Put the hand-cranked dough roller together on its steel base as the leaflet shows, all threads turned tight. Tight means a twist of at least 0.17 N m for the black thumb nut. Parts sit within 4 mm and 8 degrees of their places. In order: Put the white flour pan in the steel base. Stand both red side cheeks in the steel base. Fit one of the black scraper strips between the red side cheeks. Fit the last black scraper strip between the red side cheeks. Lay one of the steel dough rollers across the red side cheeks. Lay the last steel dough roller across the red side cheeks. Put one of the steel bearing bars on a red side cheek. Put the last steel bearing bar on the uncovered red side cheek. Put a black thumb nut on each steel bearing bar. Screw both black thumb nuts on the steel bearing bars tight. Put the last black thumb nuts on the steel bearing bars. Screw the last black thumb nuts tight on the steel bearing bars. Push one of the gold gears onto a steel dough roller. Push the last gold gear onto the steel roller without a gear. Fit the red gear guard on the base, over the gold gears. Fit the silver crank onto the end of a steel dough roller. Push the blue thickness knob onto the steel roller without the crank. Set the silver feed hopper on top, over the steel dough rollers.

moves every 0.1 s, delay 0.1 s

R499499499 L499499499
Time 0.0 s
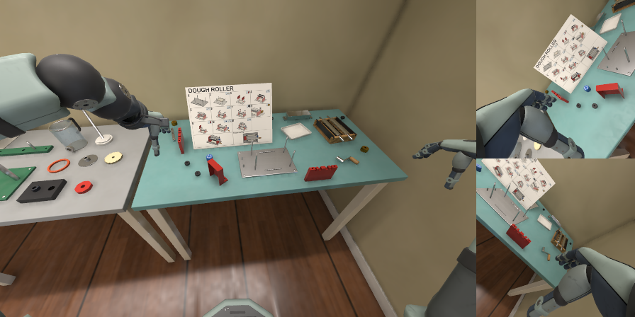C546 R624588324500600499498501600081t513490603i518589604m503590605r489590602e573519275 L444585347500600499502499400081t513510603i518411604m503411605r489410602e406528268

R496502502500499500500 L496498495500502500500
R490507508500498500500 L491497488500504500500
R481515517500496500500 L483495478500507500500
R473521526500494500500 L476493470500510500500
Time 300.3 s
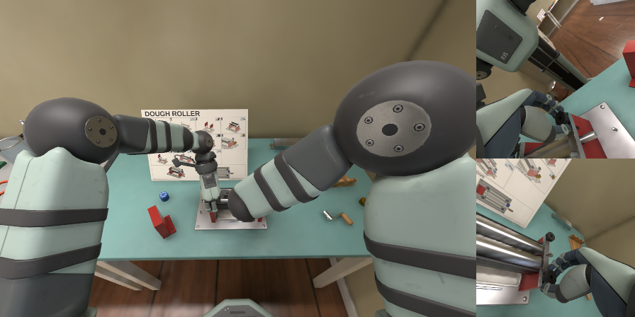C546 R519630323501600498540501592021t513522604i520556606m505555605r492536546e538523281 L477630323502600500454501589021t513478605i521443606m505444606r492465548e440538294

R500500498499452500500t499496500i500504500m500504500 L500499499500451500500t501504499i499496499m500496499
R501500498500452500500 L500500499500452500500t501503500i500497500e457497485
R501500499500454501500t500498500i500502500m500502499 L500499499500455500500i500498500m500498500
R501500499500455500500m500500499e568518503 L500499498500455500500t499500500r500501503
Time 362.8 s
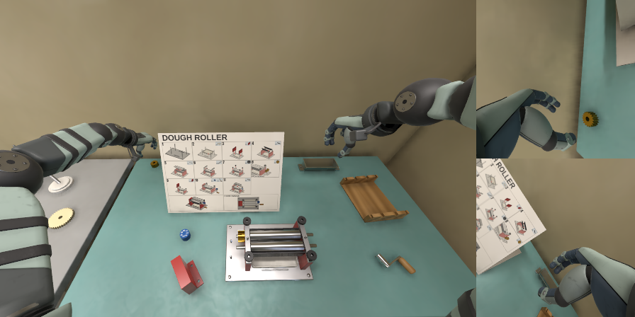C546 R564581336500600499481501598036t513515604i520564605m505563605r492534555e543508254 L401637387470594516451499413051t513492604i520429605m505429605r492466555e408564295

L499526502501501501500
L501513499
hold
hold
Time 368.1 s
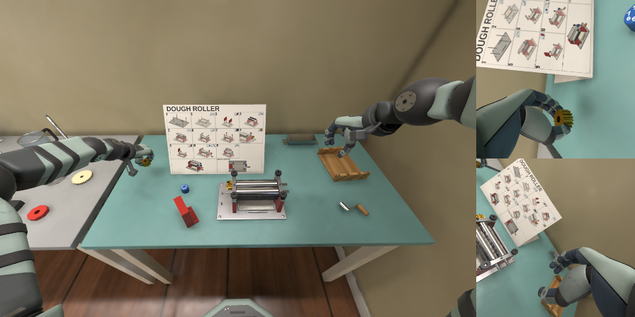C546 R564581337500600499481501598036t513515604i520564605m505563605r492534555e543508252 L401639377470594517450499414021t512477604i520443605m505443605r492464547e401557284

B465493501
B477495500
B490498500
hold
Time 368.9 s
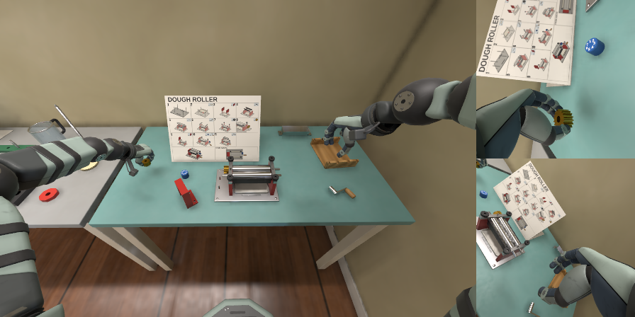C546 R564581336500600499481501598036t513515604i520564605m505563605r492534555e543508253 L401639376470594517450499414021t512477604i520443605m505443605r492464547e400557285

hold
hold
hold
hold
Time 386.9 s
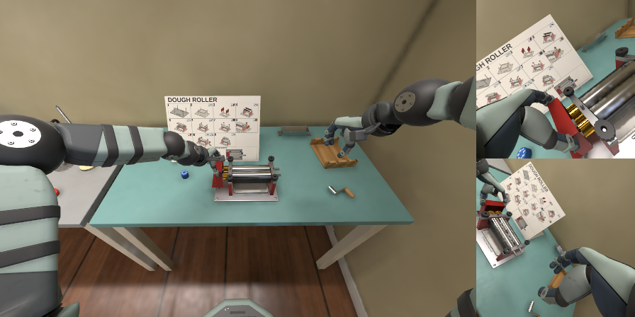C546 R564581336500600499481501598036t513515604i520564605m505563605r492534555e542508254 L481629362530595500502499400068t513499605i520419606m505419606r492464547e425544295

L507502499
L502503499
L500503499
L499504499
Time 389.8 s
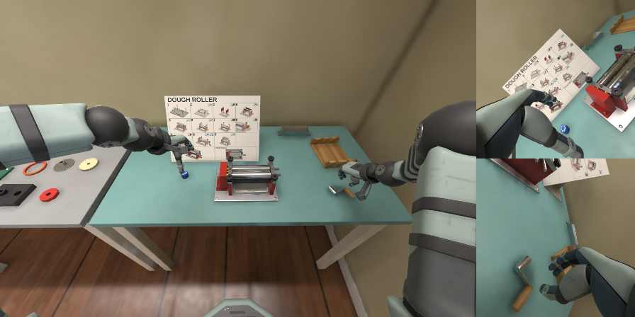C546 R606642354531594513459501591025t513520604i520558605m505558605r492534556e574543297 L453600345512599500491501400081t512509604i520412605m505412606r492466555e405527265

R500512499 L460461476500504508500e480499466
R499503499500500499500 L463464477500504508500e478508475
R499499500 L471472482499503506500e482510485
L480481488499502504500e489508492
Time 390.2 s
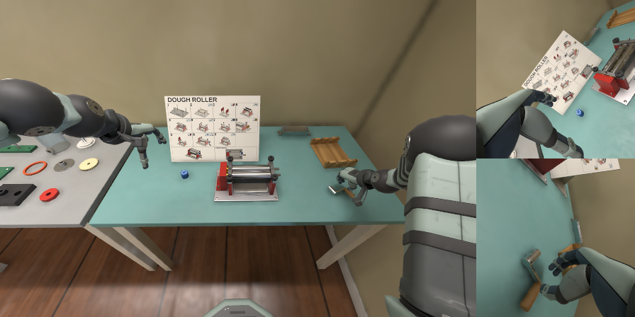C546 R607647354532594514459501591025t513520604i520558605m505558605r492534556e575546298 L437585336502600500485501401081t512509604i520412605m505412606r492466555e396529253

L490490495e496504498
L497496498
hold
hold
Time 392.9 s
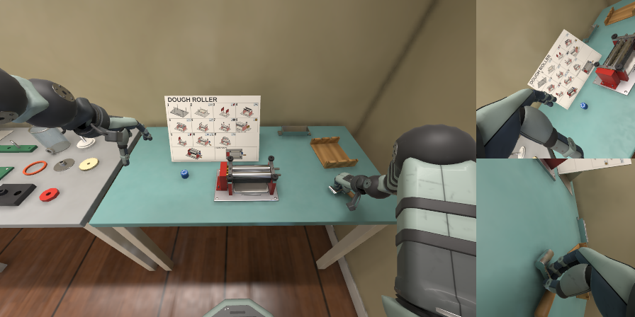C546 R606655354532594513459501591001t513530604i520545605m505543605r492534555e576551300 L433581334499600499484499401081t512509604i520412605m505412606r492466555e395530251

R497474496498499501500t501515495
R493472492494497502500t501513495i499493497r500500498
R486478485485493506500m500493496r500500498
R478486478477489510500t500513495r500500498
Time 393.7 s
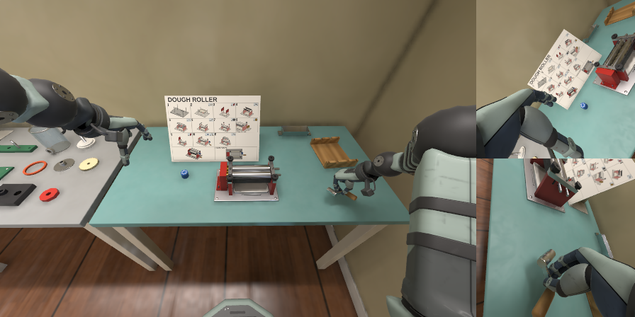C546 R593641340513596474438529573000t513531604i520545605m506543605r492534550e576542296 L433581335499600499484499401081t512509604i520412605m505412606r492466555e395530252

R480493477480490514500r500501498
R487495484486493511500
R493498491492497506500
R497499496497499502500
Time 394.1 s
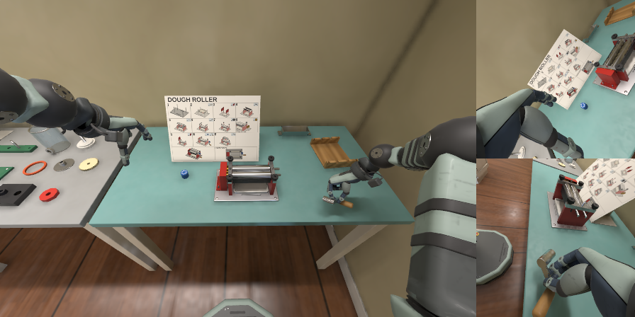C546 R585638331502587451424533556000t513531604i520545605m506544605r492535548e582546296 L433581334499600499484499401081t512509604i520412605m505412606r492466555e395530251

Ri499494498m499493497r499501499
hold
hold
hold
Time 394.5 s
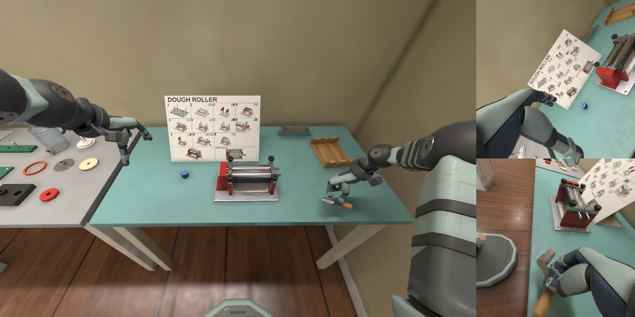C546 R585638331502587450424533555000t513532604i520545605m506544606r491536547e582546296 L433581334499600499484499401081t512509604i520412605m505412606r492466555e395530251

hold
B506497506
B517492516
B529486528
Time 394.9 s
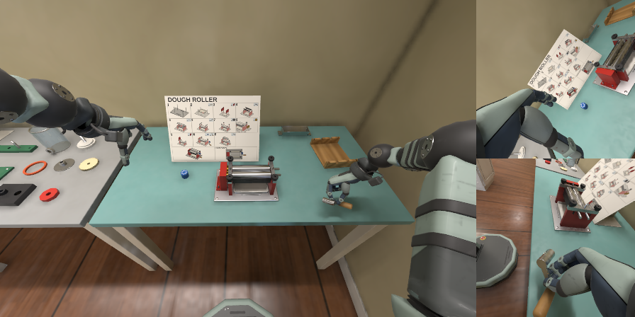C546 R585638331502587450424533555000t513532604i520545605m506544606r491536547e582547299 L434581335499600500484500401081t512509604i520412605m505412606r492466555e395530253

B539482538
B546479545
B550478548
B550478548
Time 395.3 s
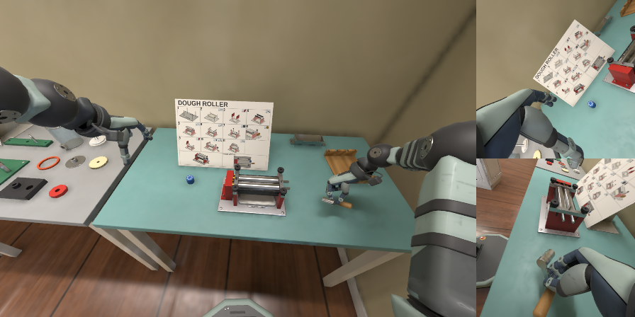C546 R584639331502586450424533555000t513532604i520545605m506544606r491536547e581547300 L433581335499600499484499401081t512509604i520412605m505412606r492466555e395530253

B546480545
B539482538
B530486529
B518492517
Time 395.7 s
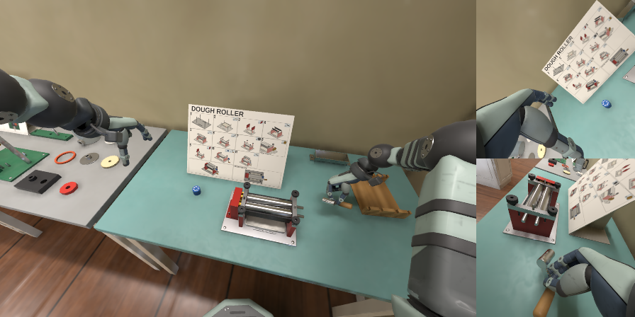C546 R584638330502586450424533555000t513532604i520545605m506544606r491536547e581546297 L433581334499600499484499401081t512509604i520412605m505412606r492466555e395530250

hold
hold
hold
hold
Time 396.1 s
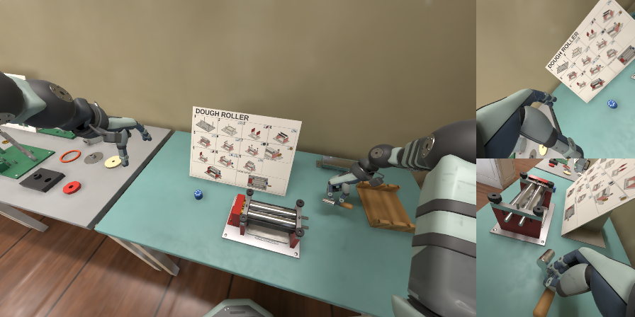C546 R585638330502587450424533555000t513532604i520545605m506544606r491536547e582546295 L433581334499600499484499401081t512509604i520412605m505412606r492466555e394530251

hold
hold
hold
hold
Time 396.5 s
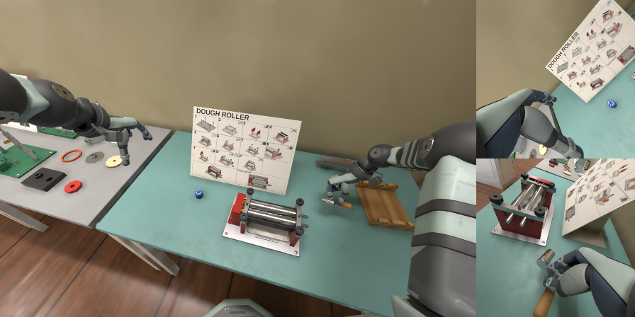C546 R585638331502586450424533555000t513532604i520545605m506544606r491536547e582547295 L433581335499600499484499401081t512509604i520412605m505412606r492466555e395530251

hold
hold
hold
hold
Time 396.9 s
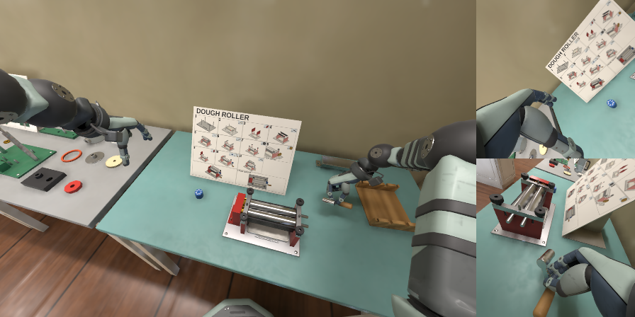C546 R585638331502587450424533555000t513532604i520545605m506544606r491536547e582546296 L433581334499600499484499401081t512509604i520412605m505412606r492466555e395530252

Re496505505
hold
R497500495497499502500
R493501491494497506500
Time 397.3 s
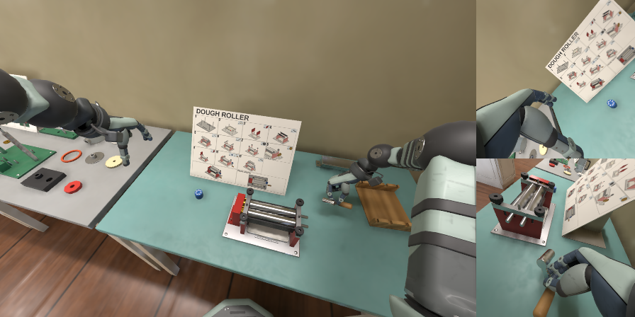C546 R585638331502586450423533555000t513532604i520545605m506544606r491536547e581548297 L433581334499600499484499401081t512509604i520412605m505412606r492466555e395530251

R487502484489493512500
R482504477483490518500
R480505473480490521500
R480505472481491522500
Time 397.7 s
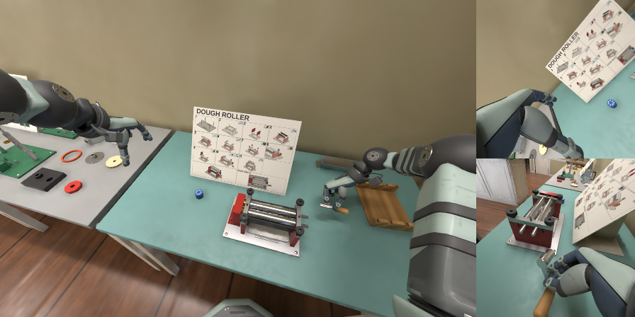C546 R578640323492574434412527540000t513532604i520545605m506544606r491536547e593561296 L433581334499600499484499401081t512509604i520412605m505412606r492466555e395530252

R478505471481491524500
R477505471481492525500
R479505473483494524500
R482505479487496520500
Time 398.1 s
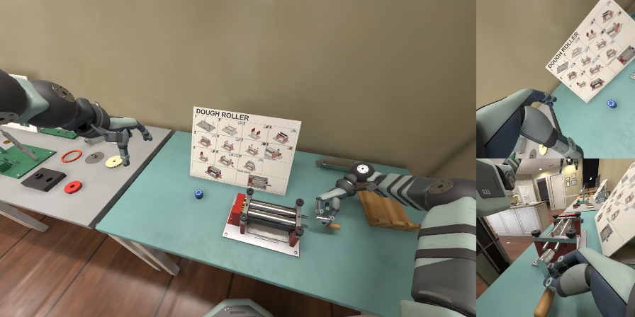C546 R569642311480548415403504525000t513532604i520545605m506544606r491536547e604582289 L433581334499600499484499401081t512509604i520412605m505412606r492466555e394530251

R486507487492497513500
R491511494496499506500e498523499
R494511498499500502500e496518501
hold
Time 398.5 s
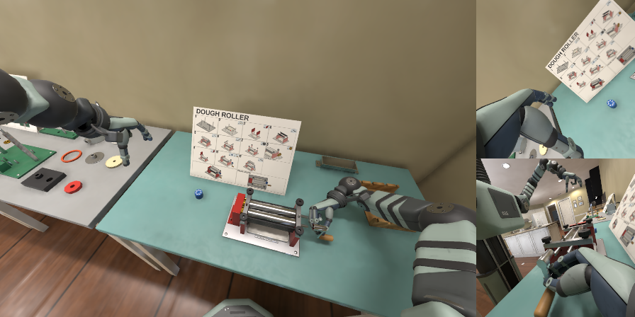C546 R565645306476535410403491522000t513532604i520545605m506544606r491536547e605592287 L433581335499600499484499401081t512509604i520412605m505412606r492466555e395530252

hold
hold
hold
hold
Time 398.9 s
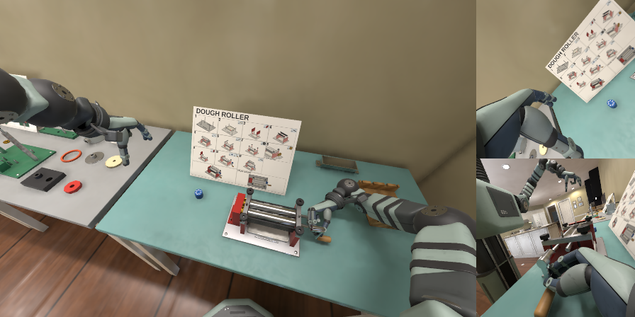C546 R564646307476535410403491522000t513532604i520545605m506544606r491536547e605592287 L433581334499600499484499401081t512509604i520412605m505412606r492466555e395530252

R499500499498502499500
R498500498496503499500
R498500498495504498500
R498500498496504498500
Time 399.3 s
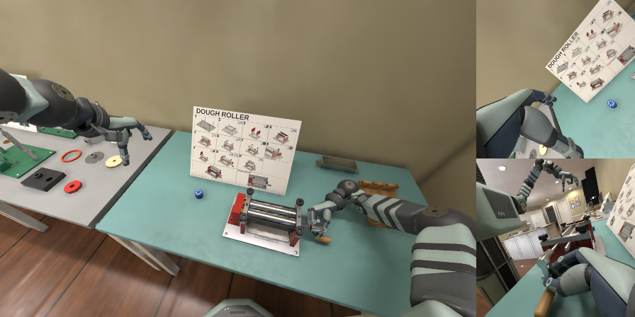C546 R564646306474532409404493525000t513532604i520545605m506544606r491536547e605592287 L433581334499600499484499401081t512509604i520412605m505412606r492466555e395530252

hold
R499499498499501500500
hold
hold
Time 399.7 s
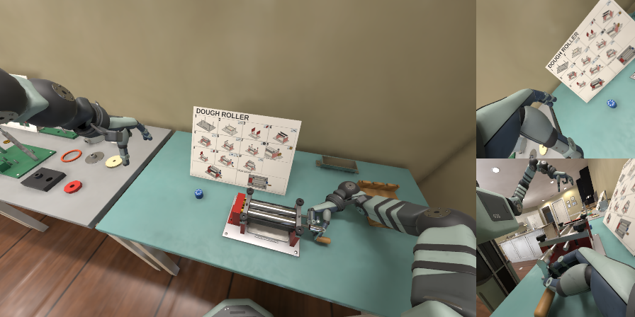C546 R563646306471530409404495529000t513532604i520545605m506544606r491536547e606592286 L433581335499600499484499401081t512509604i520412605m505412606r492466555e395530252

R500499499t502514495i498495498m499492496
hold
hold
hold
R498499499500500501500
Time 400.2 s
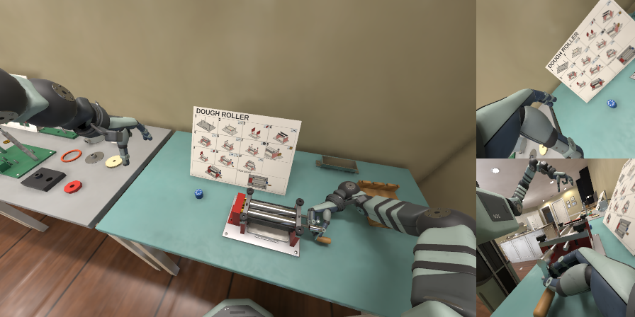C546 R563646306471530409404495529000t513532604i519545605m506544606r491536547e606592286 L433581335499600499484499401081t512509604i520412605m505412606r492466555e395530252

R496499499
R496500499500500501500
R495499500
R495499500
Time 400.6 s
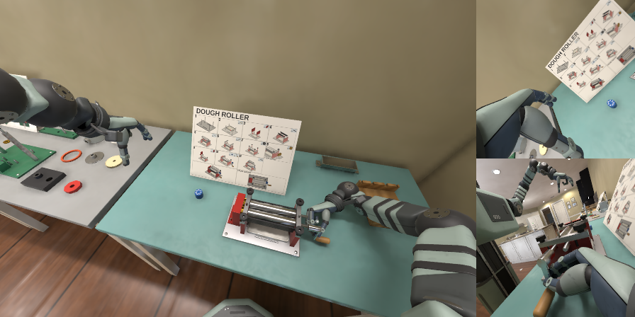C546 R562646306471529409404494529000t513532604i519545605m506544606r491536547e605593286 L433581335499600499484499401081t512509604i520412605m505412606r492466555e395530252

R495499500
R496499500
hold
hold
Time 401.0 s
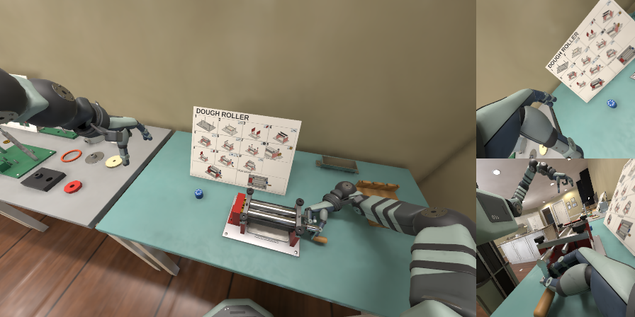C546 R561646307471529409404494529000t513532604i519545605m506544606r491536547e605593287 L433581335499600499484499401081t512509604i520412605m505412606r492466555e395530252

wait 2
R498499499500500501500
R496499499500500502500
hold
R500500498
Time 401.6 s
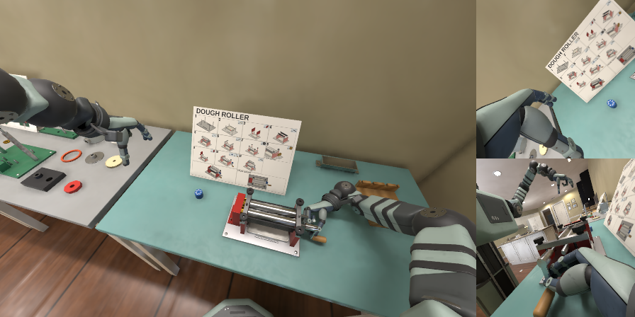C546 R560646307470529409405492529000t513532604i519545605m506544606r491536547e605594287 L433581335499600499484499401081t512509604i520412605m505412606r492466555e395530252

R500499499500502500500t501513495m498491495
R499499499500505499500
R498499499500506499500
R498499499500506499500
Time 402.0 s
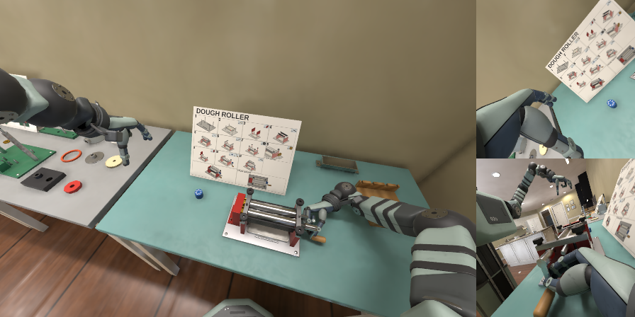C546 R559646307467529410406493533000t513531604i519545605m506544606r491536547e606593286 L433581334499600499484499401081t512509604i520412605m505412606r492466555e395530252

R498499499500506500500t501514495i500495498m499492496
R498499499500507500500
R497499499500507499500
R496499500500505499500
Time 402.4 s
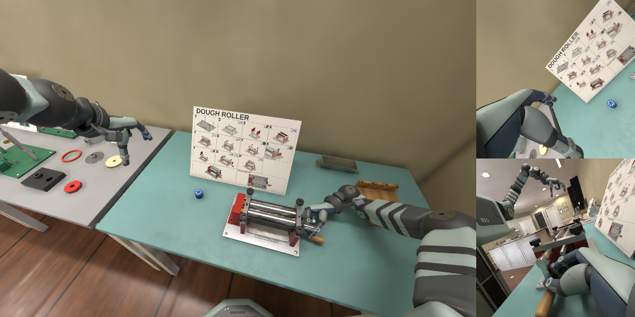C546 R558646307459529414409493541000t513531604i520545605m505544606r491536547e608591285 L433581335499600499484499401081t512509604i520412605m505412606r492466555e395530252

R494499501500503500500
R492499501
hold
hold
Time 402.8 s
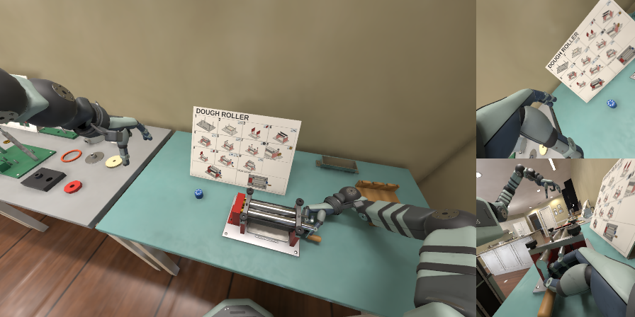C546 R556646308455529415411493545000t512532604i520545605m505544606r491536547e607590285 L433581335499600499484499401081t512509604i520412605m505412606r492466555e395530252

hold
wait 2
Rt501507498i499498499m500496498
Rt500501500i500499500m500499500
Rt500499500i500501500m500501500
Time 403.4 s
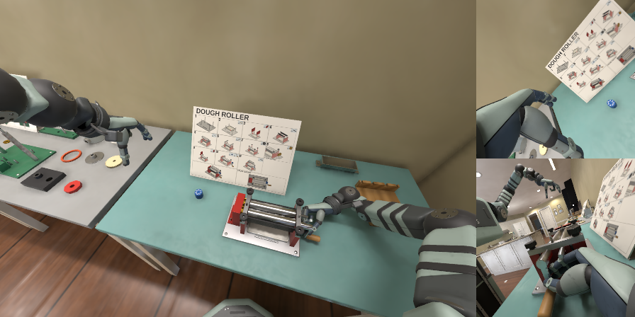C546 R556646308455529415411493545001t512531605i520545605m506545606r491536547e607590285 L433581335499600499484499401081t512509604i520412605m505412606r492466555e395530252

hold
Rt500499500i500501500m500501500
Ri500502500
Rt500495500i500506500m500505499
Rt501491500i501511500m500510499r500499504
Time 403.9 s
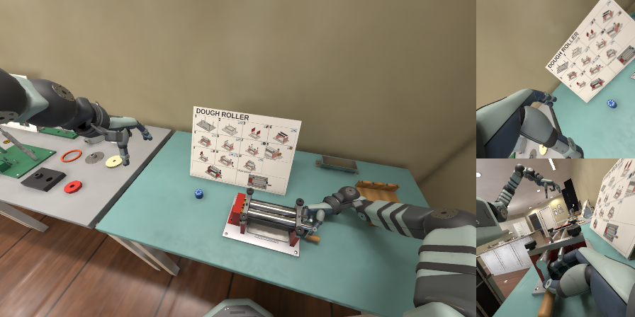C546 R556646308455529415411493545006t512529605i520547605m506546606r491536547e607590285 L433581335499600499484499401081t512509604i520412605m505412606r492466555e395530252

Rt501489500i501515500m500514499
Rt500489500i500518499m500520499r500499504
Rt500489500i499519498m499524499r501499505
Rt500488500i497519497m499529498
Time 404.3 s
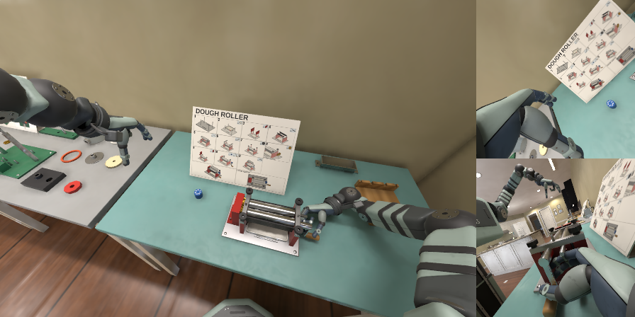C546 R556646308455528415411493545031t512516605i521566604m505554603r491535552e607590285 L433581335499600499484499401081t512509604i520412605m505412606r492466555e394530252

Rt500489500i498512499m499532498r500499504
Rt500493500i499505501m498532497r500500502
Rt500497500m498530496r500500501
Rm498529496
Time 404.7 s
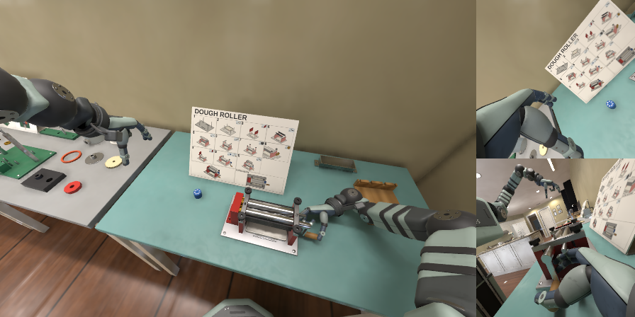C546 R557647307454528416411493546053t512506605i519577604m505566604r492534555e606590285 L432581335499600499484499401081t512509604i520412605m505412606r492466555e392530253

Ri501497501
R488497507i501496501m498527495
hold
hold
